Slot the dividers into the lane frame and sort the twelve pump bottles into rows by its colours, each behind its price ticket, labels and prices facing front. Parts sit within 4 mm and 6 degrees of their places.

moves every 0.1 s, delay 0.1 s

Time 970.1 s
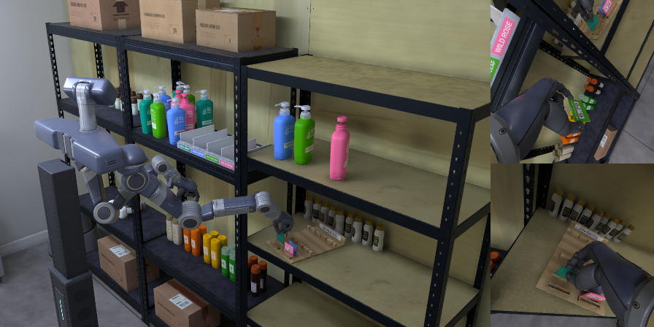C522 R538762720494598520587496548000t515540624i523553625m506553625r491541557l479540552e443728690 L437737748497598522402502480034t514488625i515422625m506455563r490458556l478458551e358733710

R473489482 L499450503504516497500e529479495
R468489478499500501500r500501499l500501499 L499448503503517497500e534473496
R465488476 L501449504502518497500e536469501
R462488473 L502451507502518498500e538465506
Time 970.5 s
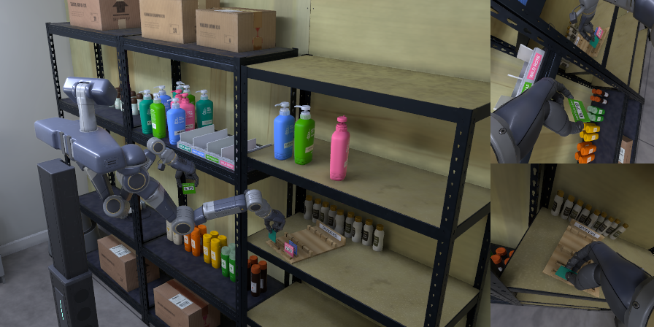C522 R526757712494598519587496548000t515540624i524553625m506553625r490542556l478542551e434736688 L438714750509596526400507506034t514488625i515422625m506455563r490458556l478458551e372722709

R461489473500499502500 L505454511502517499500e538461512
R463489476 L509457515501517500500e537459518
R468489478 L513462520500518501500e535457525
R473491481500500500500 L517467525500518502500e531458531
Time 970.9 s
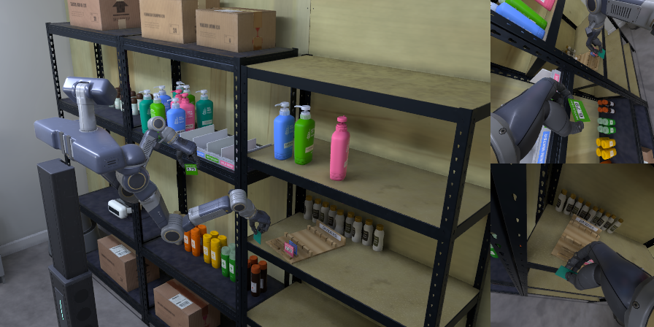C522 R510752701493598519587497549000t515540624i524553625m506553625r490542556l478542551e425741684 L442694755516595525406507533034t514488625i515422625m506455563r490458556l478458551e389704717

R478492485501500499500 L521472530500517502500e526459536
R482494489 L524476533500517503500e521459541
R488496492 L524480533499516503500e515461542
R494497497500500500500 L522483530499514503500e509464540
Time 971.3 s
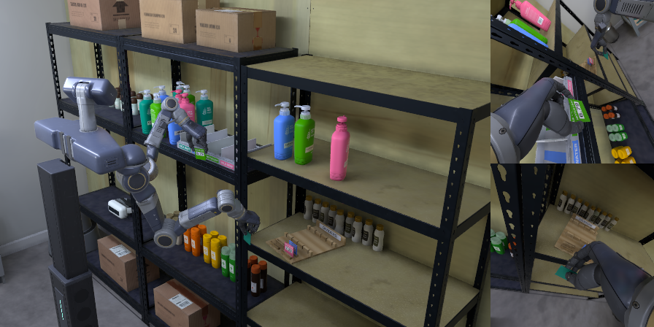C522 R501749695494598520587496549000t515540624i524553625m506553625r490542556l478542551e421744682 L453683768517596520418503557034t514488625i515422625m506455563r490458556l478458551e398686734

L519488525500512502500
L515494520500510501500
L509502513500507501500
L504509507500503500500
